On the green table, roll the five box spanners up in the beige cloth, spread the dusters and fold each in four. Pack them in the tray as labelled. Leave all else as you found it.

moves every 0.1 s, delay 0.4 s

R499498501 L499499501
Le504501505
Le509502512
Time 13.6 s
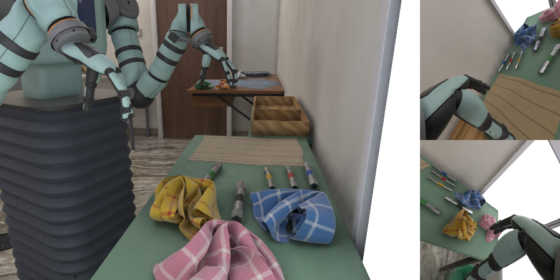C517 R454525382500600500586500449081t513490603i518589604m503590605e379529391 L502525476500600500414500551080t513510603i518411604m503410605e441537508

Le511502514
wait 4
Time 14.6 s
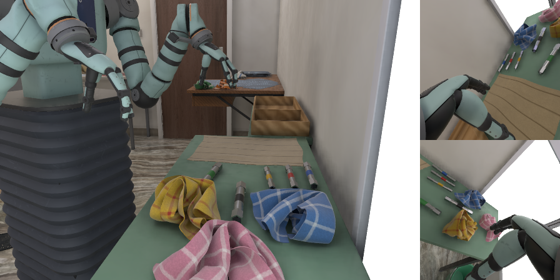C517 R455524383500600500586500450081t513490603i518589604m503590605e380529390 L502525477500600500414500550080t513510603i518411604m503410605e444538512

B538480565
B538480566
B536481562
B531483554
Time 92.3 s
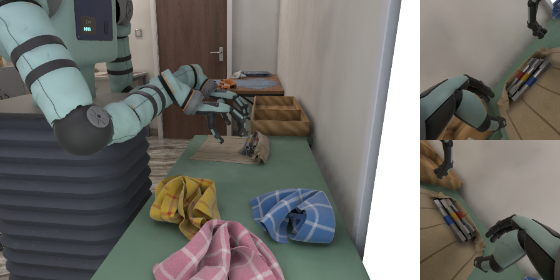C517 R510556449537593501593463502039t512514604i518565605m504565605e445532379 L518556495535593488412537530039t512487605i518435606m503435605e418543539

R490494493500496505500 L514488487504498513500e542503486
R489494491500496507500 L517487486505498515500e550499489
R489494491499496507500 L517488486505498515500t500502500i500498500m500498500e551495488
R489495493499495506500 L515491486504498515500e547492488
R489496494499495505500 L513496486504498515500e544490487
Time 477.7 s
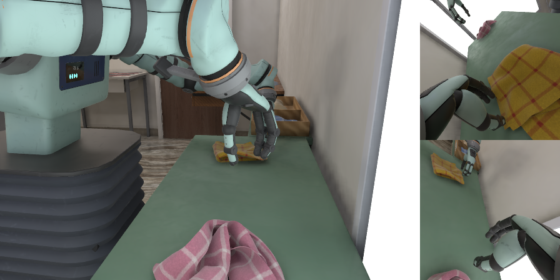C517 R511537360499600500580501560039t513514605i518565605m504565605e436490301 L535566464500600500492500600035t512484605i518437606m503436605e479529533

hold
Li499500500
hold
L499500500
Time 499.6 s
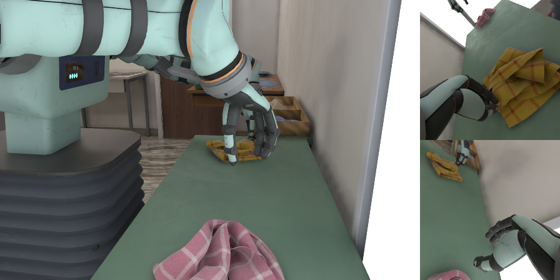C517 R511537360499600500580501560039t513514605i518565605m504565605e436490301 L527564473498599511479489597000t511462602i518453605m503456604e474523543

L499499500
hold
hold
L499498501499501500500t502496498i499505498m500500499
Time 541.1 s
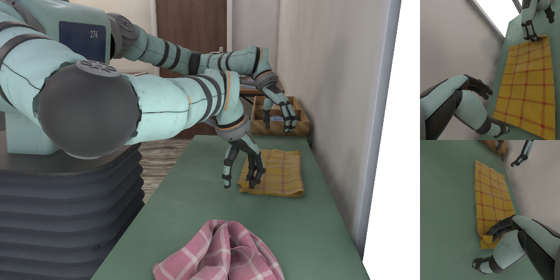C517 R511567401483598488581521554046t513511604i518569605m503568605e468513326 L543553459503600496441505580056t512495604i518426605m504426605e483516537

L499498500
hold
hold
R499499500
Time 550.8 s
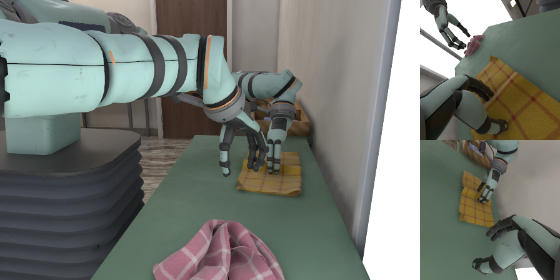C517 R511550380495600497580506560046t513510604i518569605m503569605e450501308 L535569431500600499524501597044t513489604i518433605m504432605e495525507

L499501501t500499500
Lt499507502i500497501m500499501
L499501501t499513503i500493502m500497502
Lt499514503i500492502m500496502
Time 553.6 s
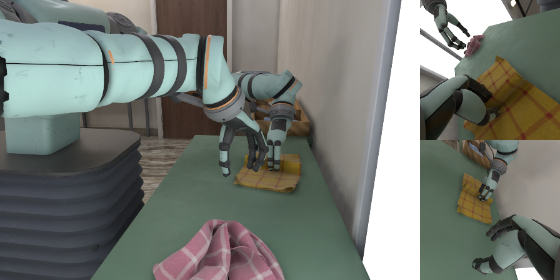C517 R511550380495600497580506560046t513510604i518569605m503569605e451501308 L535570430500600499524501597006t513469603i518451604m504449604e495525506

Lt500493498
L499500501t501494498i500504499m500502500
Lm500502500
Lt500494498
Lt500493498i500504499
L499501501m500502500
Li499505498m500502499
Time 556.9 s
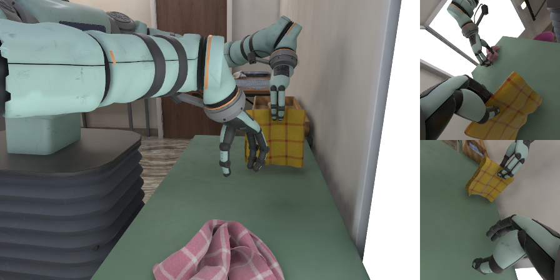C517 R511550380495600497580506560046t513510604i518569605m503569605e450501308 L536537430501600500512500599001t513466603i517453604m504453604e500508511

L504494490498485500500
L506498488498485499500
L507500487498485499500
L506500487498485499500
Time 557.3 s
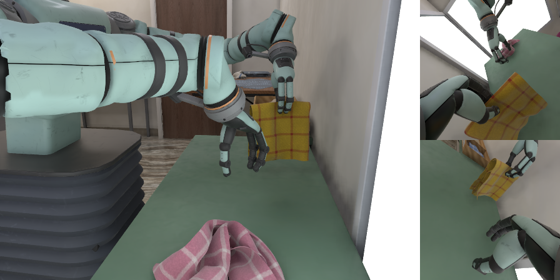C517 R511550380495600497580506560046t513510604i518569605m503569605e450501308 L538533426501600496489504599001t513466603i517453604m504453604e501505512

L506500487498485498500
L506501487498485498500
L506501487498485499500
L505500487498486499500
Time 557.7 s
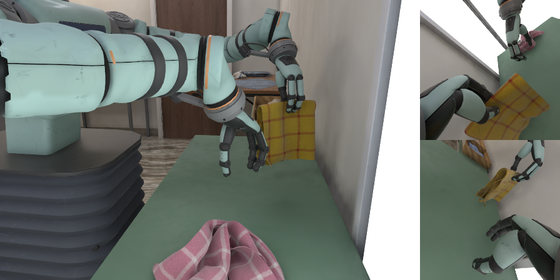C517 R511550380495600497580506560046t513510604i518569605m503569605e450501308 L541533421502600494466506594001t512466603i517453604m504453604e502505509

L503499493499491499500
hold
hold
L499498501
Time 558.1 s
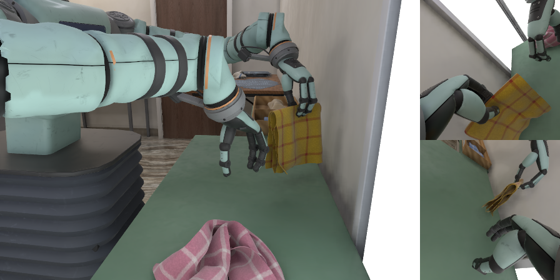C517 R511550380495600497580506560046t513510604i518569605m503569605e450501308 L545534414505600492446509583001t512466603i517453604m504453604e503505504

hold
hold
hold
hold
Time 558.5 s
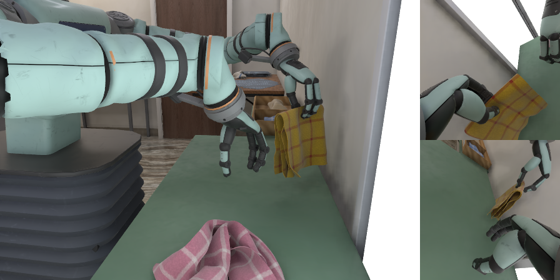C517 R511550380495600497580506560046t513510604i518569605m503569605e450501308 L545534413506599492441510580001t512466603i517453604m504453604e503505503

hold
hold
hold
hold
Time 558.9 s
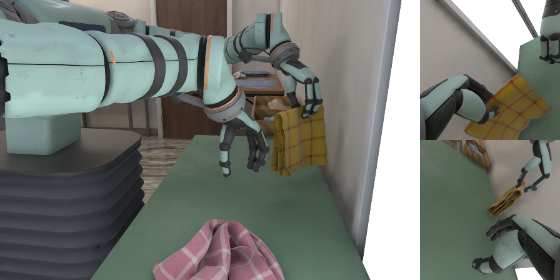C517 R511550380495600497580506560046t513510604i518569605m503569605e450501308 L545534413506599492442510580001t512466603i517453604m504453604e503505503

hold
hold
hold
hold
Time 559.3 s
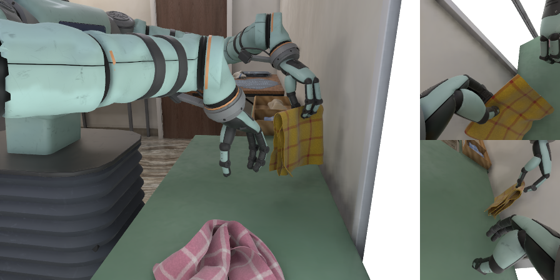C517 R511550380495600497580506560046t513510604i518569605m503569605e450501308 L545534413506599492442510580001t512466603i517453604m504453604e503505503

hold
hold
hold
hold
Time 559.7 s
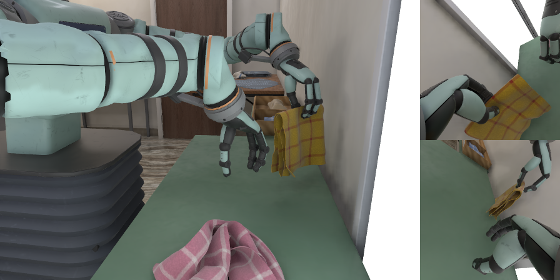C517 R511550380495600497580506560046t513510604i518569605m503569605e450501308 L545534413506599492442510580001t512466603i517453604m504453604e503505503

hold
hold
hold
L497506503499500499500
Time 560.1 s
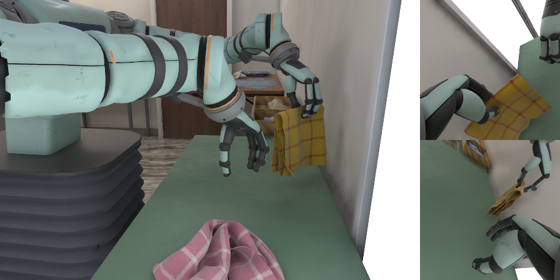C517 R511550380495600497580506560046t513510604i518569605m503569605e450501308 L545534413506599492442510580001t512466603i517453604m504453604e503505503

L495514506498500499500
L495516507498500499500
L495514508498500498500
L492510511498500498500
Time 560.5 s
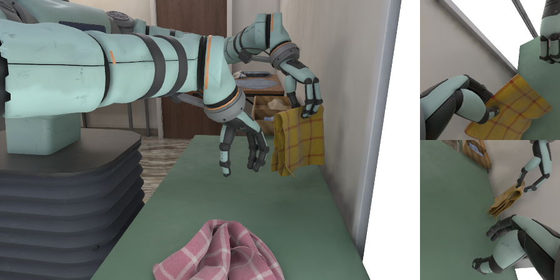C517 R511550380495600497580506560046t513510604i518569605m503569605e450501308 L545534413507599492442510580001t512466603i517453604m504453604e503506504

L489505514498500499500
L488503515497501499500
L488502515497501498500
L488503515498500498500
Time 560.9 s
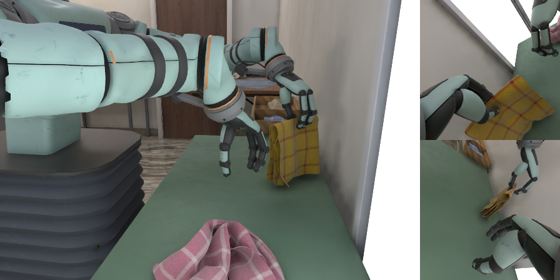C517 R511550380495600497580506560046t513510604i518569605m503569605e450501308 L543541416509599489442514580001t512466603i517453604m504453604e500511509

L489504515498500499500
L489504516497500498500
L488505516496500498500
L487505516496500498500
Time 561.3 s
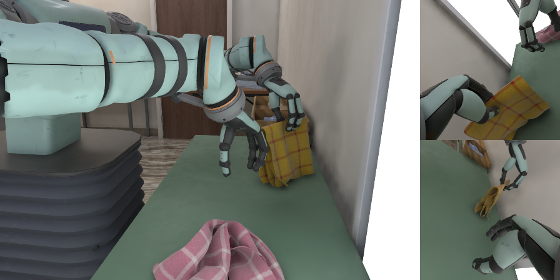C517 R511550380495600497580506560046t513510604i518569605m503569605e450501308 L538543422512598485443519580001t512466603i517453604m504453604e496514518

L488505516497500497500
L488506516497500497500
L488507516496500498500
L488508515496500498500
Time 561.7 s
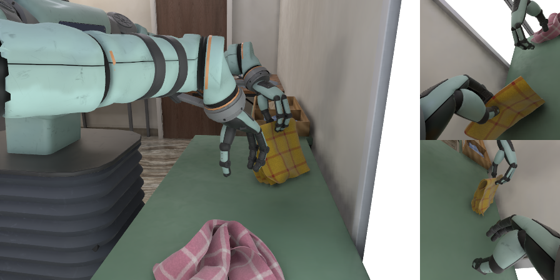C517 R511550380495600497580506560046t513510604i518569605m503569605e450501308 L534546429515597480443525579001t512466603i517453604m504453604e490518527

L488509515497500497500
L488510516497500497500
L488510516496500497500
L488510515496500498500
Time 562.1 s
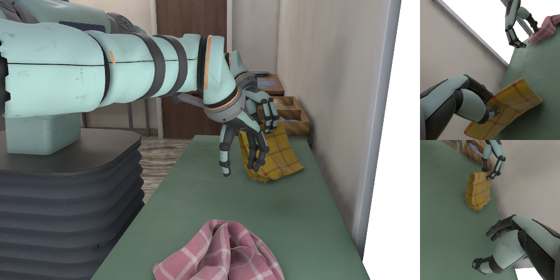C517 R511550381495600497580506560046t513510604i518569605m503569605e450501308 L528550437519595474445532577001t512466603i517453604m504453604e482521535

L488510515497500498500
L489510514497500497500
L490510513496500497500
L490510513496500498500
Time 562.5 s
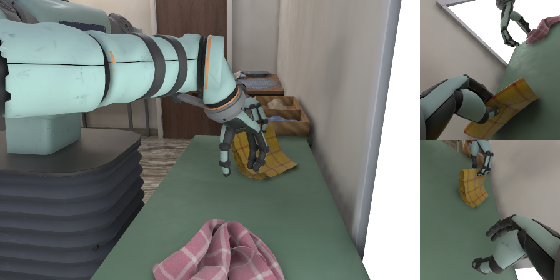C517 R511550381495600497580506560046t513510604i518569605m503569605e450501308 L523554444523592469446539575001t512466603i517453604m504453604e472525543

L490510513497500498500
L490510512497500497500
L490510512497500497500
L492507510
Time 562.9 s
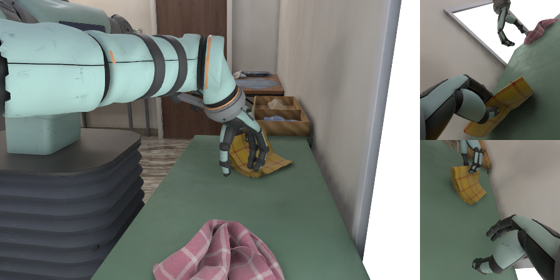C517 R511550381495600497580506560046t513510604i518569605m503569605e450502308 L519559450527589464448545572001t512466603i517453604m504453604e463527548

L494505507499500500500
L494505506
L495504506
L497502504
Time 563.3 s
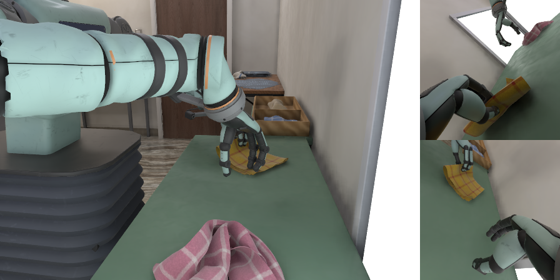C517 R511550381495600497580506560046t513510604i518569605m503569605e451502308 L516563454530587460449550570001t512466603i517453604m504453604e455528552

L498499501
hold
hold
hold
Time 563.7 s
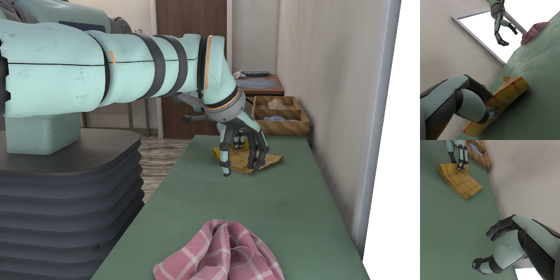C517 R511550381495600497580506560046t513510604i518569605m503569605e451502308 L514566457529587460449550570001t512466603i517453604m504453604e452528553

L499499500
hold
L499499499
hold
L499499500
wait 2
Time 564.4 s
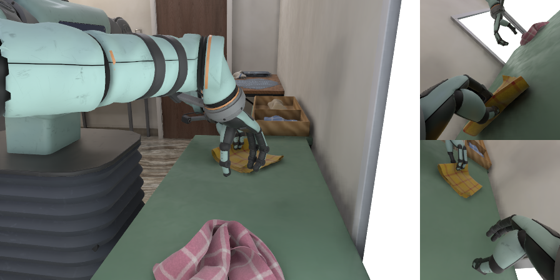C517 R511550381495600497580506560046t513510604i518569605m503569605e451502308 L514566457529587460449550570001t512466603i517453604m504453604e452528553

hold
L498498500502500501500
L498499501505500503500t501493498m500502499
L498499502506500504500t501497499i500503499m500500499
L498499502505500504500t501503501i501498501m500497501
L498498502505500504500t500509501i501493501m500493501
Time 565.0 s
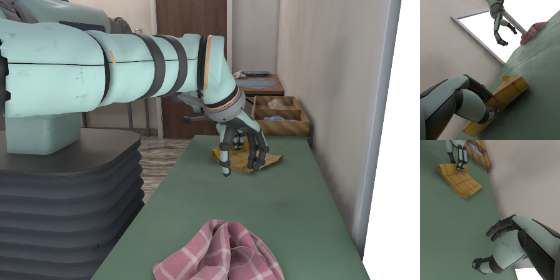C517 R511550381495600497580506560046t513510604i518569605m503569605e451502308 L514566457529587460449549570001t512466603i517453604m504453604e453527553

L497499502506500504500t500508501i501495501m500495501
L497499502506500504500t500510501i500492500m500492500
L498498501506501504500t500503500i500498500m500498500
L498499501506501504500t500507500i500493500m500494500
